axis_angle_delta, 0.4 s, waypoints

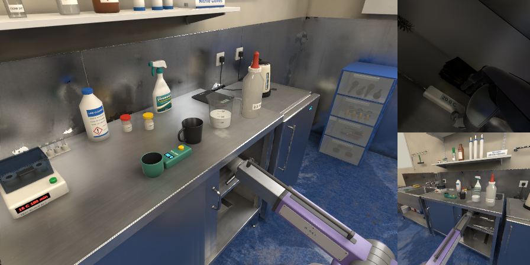R 871 27 608, 29 12 -95, 95 6 30, 49, tips 15 16 122, 21 80 123, 4 80 123, -13 81 119, -28 82 106. Camera 165 742 1440, 59 -63 -50, -73 -68 -1

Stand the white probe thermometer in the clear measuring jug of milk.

position: 1.6 1.2 -0.8; rotation: -0.09 0.99 0.05 4.4; gripper: 4.9; thumb: 0.0 0.0 0.0; index: 0.0 0.0 0.0; middle: 0.0 0.0 0.0; ring: 0.0 0.0 0.0; little: 0.0 0.0 0.0
